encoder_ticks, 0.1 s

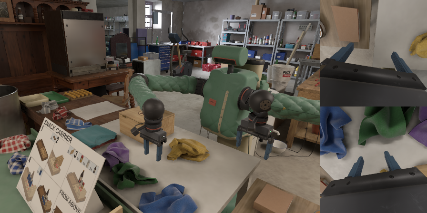R joints 101 7 -93 74 -80 91 -122, 844 180 107, 1 0 -100, 14 -99 0, 60. L joints 140 81 -123 126 105 -99 44, 549 458 158, 0 0 -100, 0 -100 0, 110. Torso joints 456. Camera 1325 798 616, -60 -72 -35, -77 63 2
3194,2124,990,2885,1139,3080,664,60,3639,2964,651,3480,3247,923,2552,110,456

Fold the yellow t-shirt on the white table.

3198,2134,993,2907,1145,3084,677,60,3639,2964,651,3479,3246,923,2551,110,456
